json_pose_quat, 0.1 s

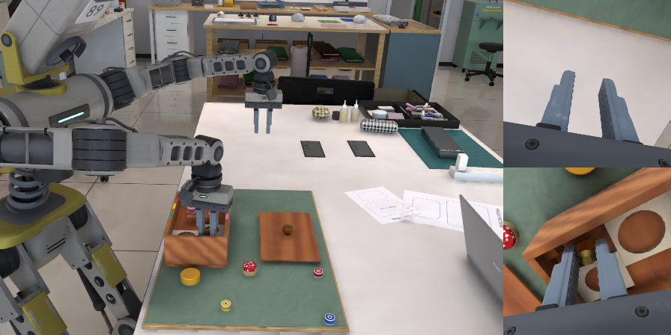R 394 98 93, 0 0 -100, -99 -16 0, 18. L 343 542 204, 0 0 -100, -91 -42 0, 25. Base. Camera 866 -744 693, -36 84 -41, 91 41 3
{"right": {"position": [0.394, 0.098, 0.093], "rotation": [0.000, -0.761, 0.648, -0.001], "gripper": 0.018}, "left": {"position": [0.343, 0.542, 0.204], "rotation": [0.000, 0.841, -0.541, 0.000], "gripper": 0.025}, "base": [0.000, 0.000, 0.000]}

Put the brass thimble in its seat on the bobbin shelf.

{"right": {"position": [0.394, 0.098, 0.085], "gripper": 0.012}}
